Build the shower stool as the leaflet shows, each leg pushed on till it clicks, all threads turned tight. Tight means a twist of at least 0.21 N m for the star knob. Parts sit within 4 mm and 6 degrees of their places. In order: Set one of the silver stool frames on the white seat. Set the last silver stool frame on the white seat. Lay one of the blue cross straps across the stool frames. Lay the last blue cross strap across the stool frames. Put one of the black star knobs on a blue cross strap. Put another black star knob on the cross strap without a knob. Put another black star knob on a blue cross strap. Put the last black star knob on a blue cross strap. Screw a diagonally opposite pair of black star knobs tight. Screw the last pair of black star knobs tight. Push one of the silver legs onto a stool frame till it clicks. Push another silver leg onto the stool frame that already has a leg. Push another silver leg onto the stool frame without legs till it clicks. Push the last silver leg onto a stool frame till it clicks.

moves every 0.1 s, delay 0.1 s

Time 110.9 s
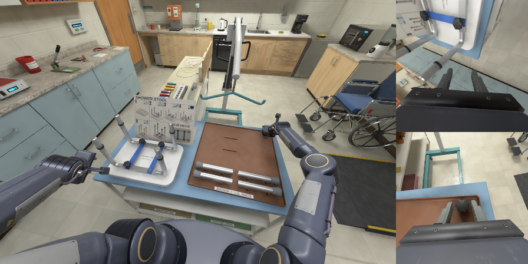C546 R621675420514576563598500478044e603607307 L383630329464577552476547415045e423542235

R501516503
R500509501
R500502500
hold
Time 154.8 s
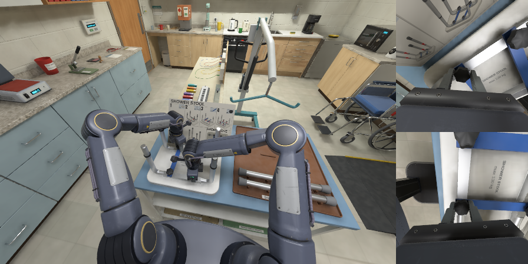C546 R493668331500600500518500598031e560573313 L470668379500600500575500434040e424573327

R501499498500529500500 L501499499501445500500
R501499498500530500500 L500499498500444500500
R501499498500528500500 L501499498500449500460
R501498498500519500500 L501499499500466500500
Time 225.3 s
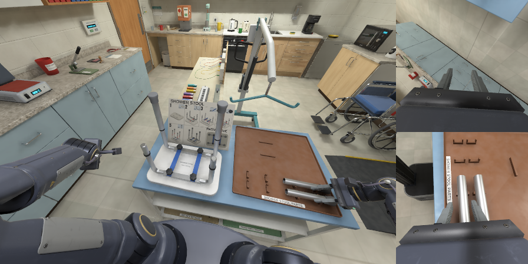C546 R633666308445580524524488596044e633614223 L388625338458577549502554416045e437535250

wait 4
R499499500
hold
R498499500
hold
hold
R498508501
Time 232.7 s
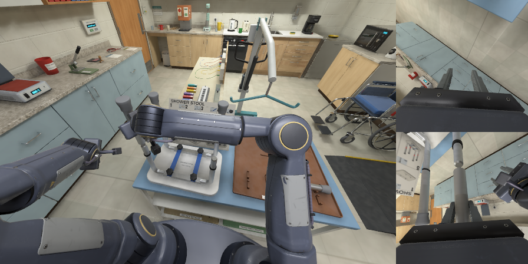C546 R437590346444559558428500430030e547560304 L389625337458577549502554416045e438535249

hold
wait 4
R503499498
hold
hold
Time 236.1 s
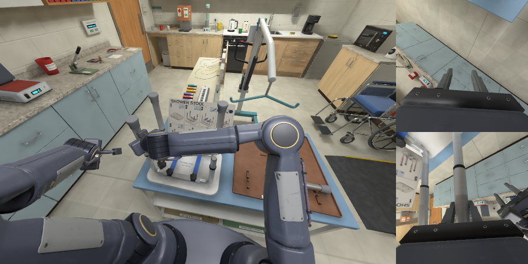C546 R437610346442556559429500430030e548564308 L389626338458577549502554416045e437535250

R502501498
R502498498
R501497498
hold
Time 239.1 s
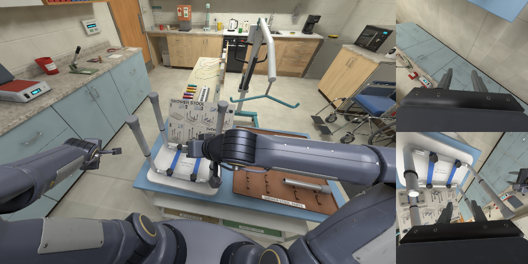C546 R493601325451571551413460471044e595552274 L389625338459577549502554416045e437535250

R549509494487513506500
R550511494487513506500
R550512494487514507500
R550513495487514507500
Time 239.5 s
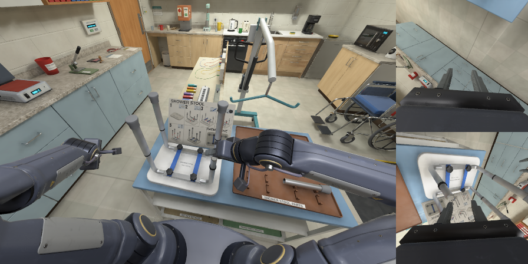C546 R514605322453575546414449497044e610561262 L389625338458577549502554416045e437535250

R549514496487513506500e528530475
R549515497487514506500
R549515497488514506500
R549516497488514506500
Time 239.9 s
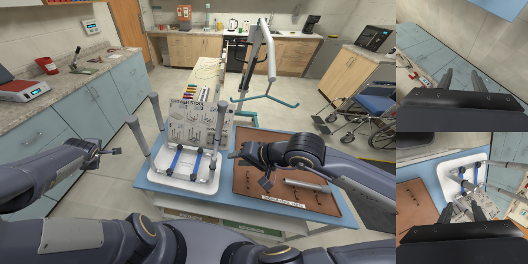C546 R535611320455579541421443524044e622573251 L388625338458577549502554416045e437535250

R548518498488514506500e514525471
R547518499488514506500e510521472
R546519499488514506500e507519474
R546520499488514506500e506518475
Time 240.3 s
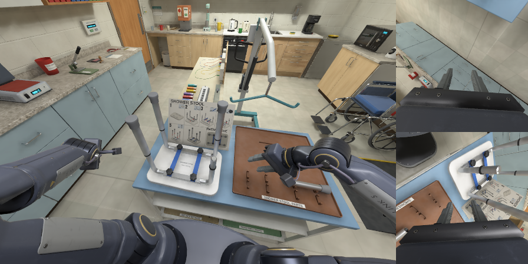C546 R555619320455581536435442548044e629585240 L388625338458577549502554416045e437535250

R545520499489514506500e503515479
R546521499488514506500e502512481
R545522500488514506500
R544522501489514506500
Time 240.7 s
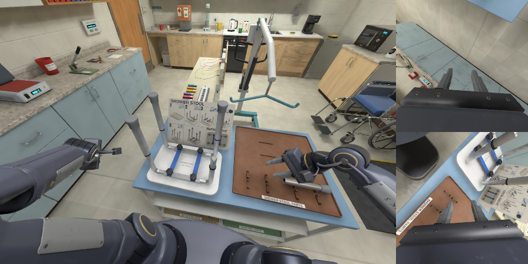C546 R575628319453583531452447570044e630592230 L388625338458577549502554416045e437535250

R543522501489514507500
R543522500489514507500
R543523501489514506500
R544524501489514506500
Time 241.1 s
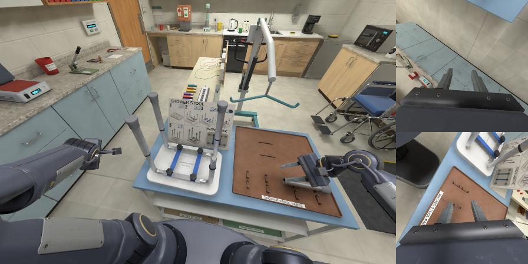C546 R596639320450582527477457587044e631599226 L388625338458577549502554416045e437535250

R542524502489514507500
R542524502490514507500
R543526502489514507500
R544527502489514507500
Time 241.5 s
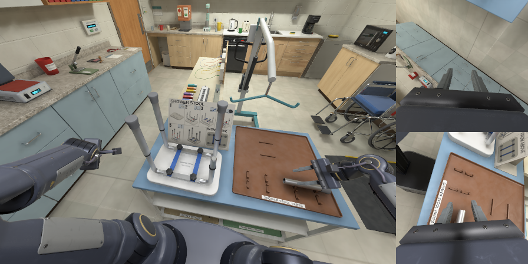C546 R612648320447581525497468595044e633603227 L388625338458577549502554416045e437535250

R543528503490514507500
R541527503491512506500
R534524503493510505500
R525518502495507503500
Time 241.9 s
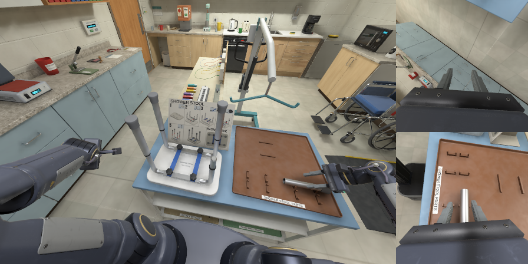C546 R630660321443578524518483597044e634610234 L388625338458577549502554416045e437535250

R516513501497504501500
R510509501498503501500
hold
R500500500
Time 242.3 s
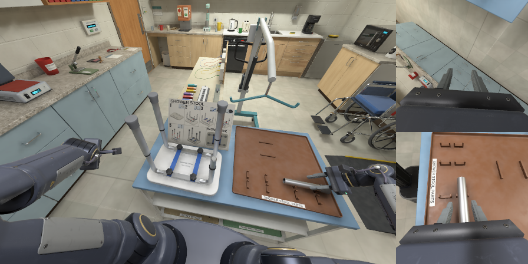C546 R637666322441577524524488596044e635614238 L388625338458577549502554416045e437535250

hold
hold
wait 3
R498499500
hold
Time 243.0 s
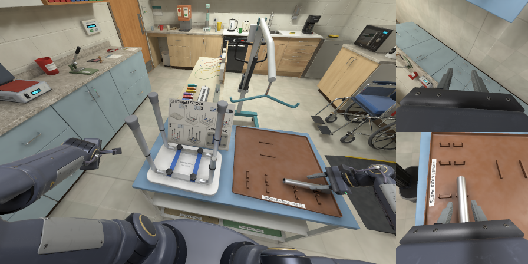C546 R637666322442577524524488596044e635614239 L388625338458577549502554416045e437535250

hold
hold
R497507501
R495516502
R495521503
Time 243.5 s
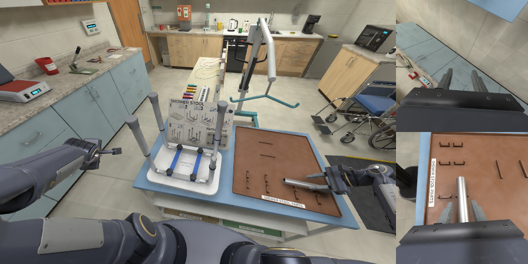C546 R636667323442578524524488596044e635615239 L388625338458577549502554416045e437535250

R495523503
R495521503
R496517502
R498509501
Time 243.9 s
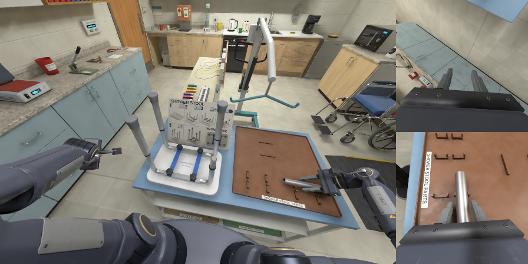C546 R634677324441577524524488596044e635620240 L388625338458577549502554416045e437535250

hold
R499499500
R499499499500499499460
R499499499500499499460
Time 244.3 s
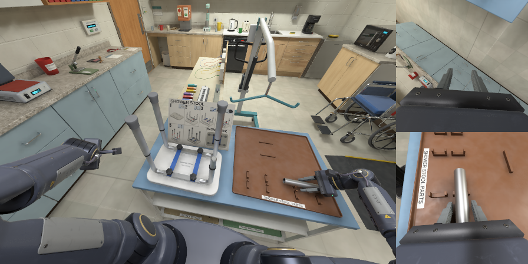C546 R634679325442577524524488596044e635622240 L388625338458577549502554416045e437535250

R499499499500500500460
hold
R499499499500500500468
hold
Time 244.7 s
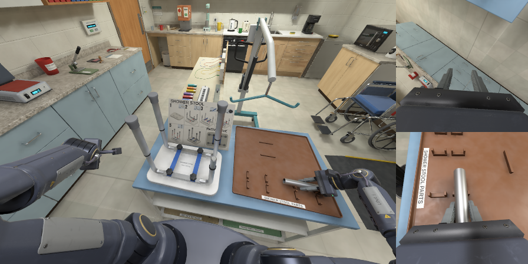C546 R634679324442578524524488596031e635621240 L388625338458577549502554416045e437535250

hold
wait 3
R499487500
R497474500501499499500
R486465500503496495500
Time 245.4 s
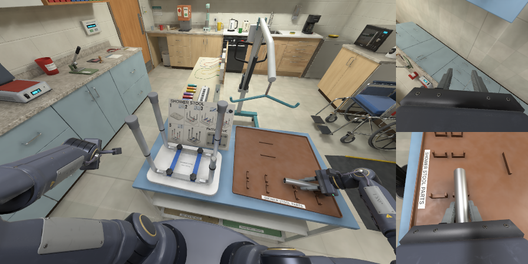C546 R633676325442578524523488596030e635621240 L388625338458577549502554416045e437535250

R473464500506493491500
R467465502508491488500
R466466502508490487500
R467468502508490487500
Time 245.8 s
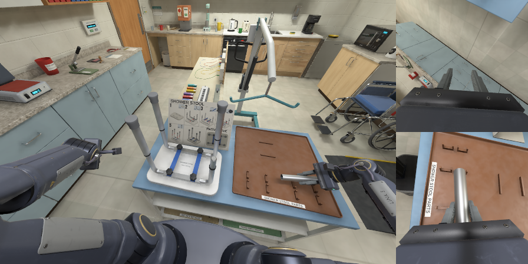C546 R623662325451583525511477597030e634610235 L388625338458577549502554416045e437535250

R467468502509489486500
R468469502508489486500
R467469502508488486500
R467469502508488486500
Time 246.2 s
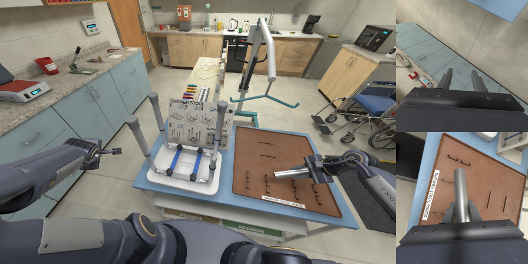C546 R609649327465589529489466593030e632598232 L388625338458577549502554416045e437535250

R468468501509489487500
R468469501508489487500
R467469502508489487500
R466469502508488486500
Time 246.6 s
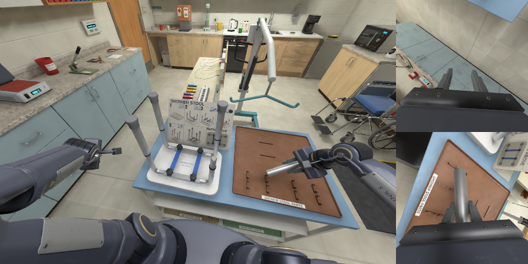C546 R596636328478591534466460585030e628586232 L388625338458577549502554416045e437535250

R465468501509488486500
R465469501509488487500
R464470501508488487500
R463471501508488487500
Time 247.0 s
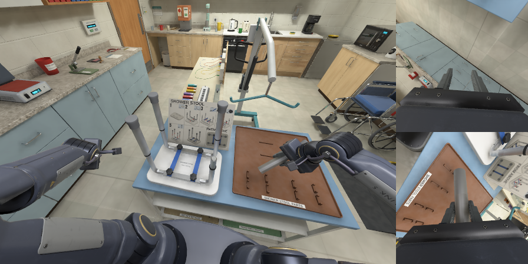C546 R581623329490590543444459572030e624575234 L388625338458577549502554416045e437535250

R463472501508488486500
R462472500508488486500e480473510
R461473499508488487500e479474509
R459474499509488487500e477474509
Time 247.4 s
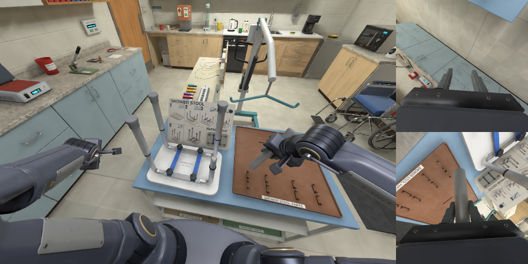C546 R565611329500586552425466556030e617564238 L388625338458577549502554416045e437535250

R459475499509488487500e475474509
R459477499508488488500e472474507
R457477499508487487500e468473504
R457479498508488487500e464473500
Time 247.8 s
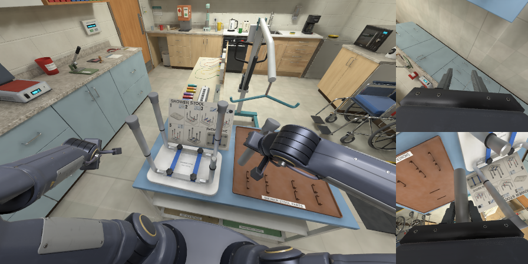C546 R548601329505578562411476538030e606553242 L389625338458577549502554416045e437535250

R454480497509488487500e458473494
R453481497509488488500e452474487
R453483497508488488500
R458486497507489490500
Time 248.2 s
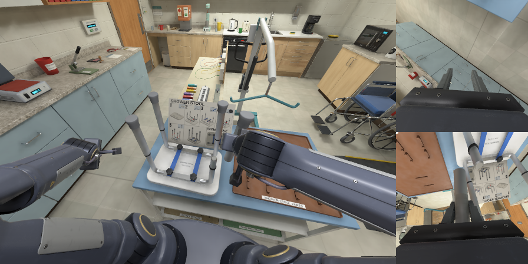C546 R528593329508568573402491519030e587541240 L389625337458577549502554416045e437535250

R467490498505492493500
R476495498504495496500
R485499498502497498500
R493500499
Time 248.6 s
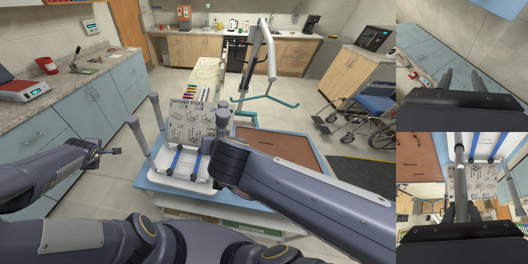C546 R515590328507563578400500509030e569535232 L389625338458577549502554416045e438535250

hold
hold
hold
hold
hold
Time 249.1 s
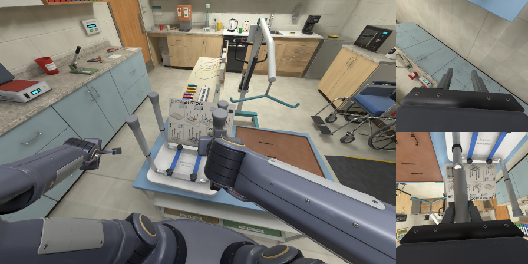C546 R514590328506563578400500508030e567535232 L389625338458577549502554416045e437535250

hold
hold
hold
R502499499
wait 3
R498506499501500500500
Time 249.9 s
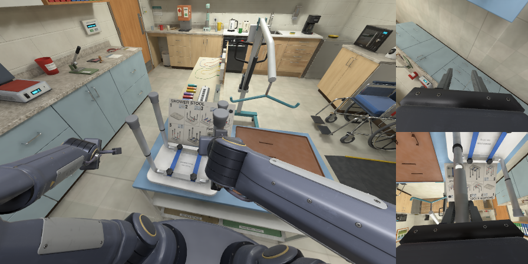C546 R514590328506563578400500508030e568535232 L389625338458577549502554416045e437535250

R497512499
R498513499
R500511499e495499501
R501510499
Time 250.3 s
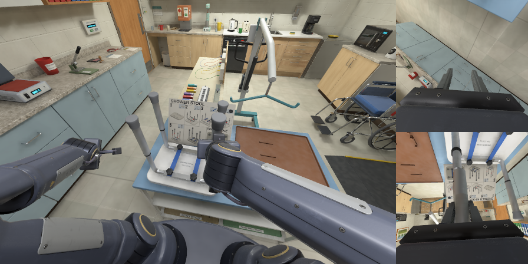C546 R513594328506562578400500508030e564535231 L389625338458577549502554416045e437535250

R501511499
hold
R502511500498500501500
hold
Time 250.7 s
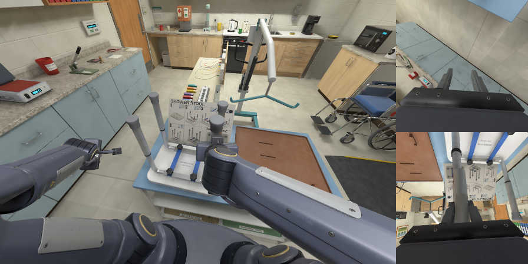C546 R513595328507560580400501507030e563534231 L389625338458577549502554416045e437535251

hold
R504506503
R504502504
R502502504
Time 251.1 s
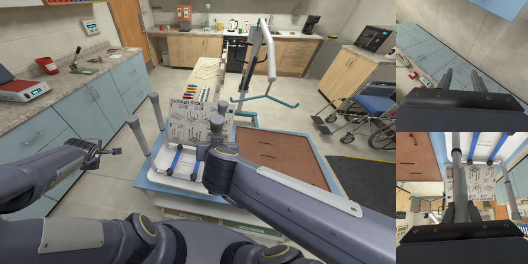C546 R513595329506561579400501507030e563534231 L389625338458577549502554416045e437535250

R499501502
R498501498
R498501496
R501501495
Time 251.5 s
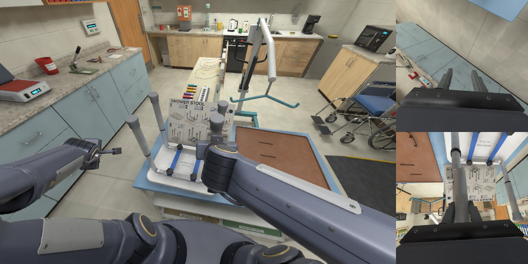C546 R513595329506561579400501508030e562534231 L389625338458577549502554416045e437535250

R503501496
R505501497
R506502499
R505502501
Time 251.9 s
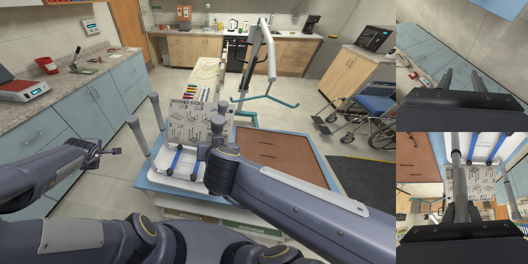C546 R513595327505561579400500507030e565535231 L389625338458577549502554416045e437535250

R504502503
R502502505
R500502504
R499500501
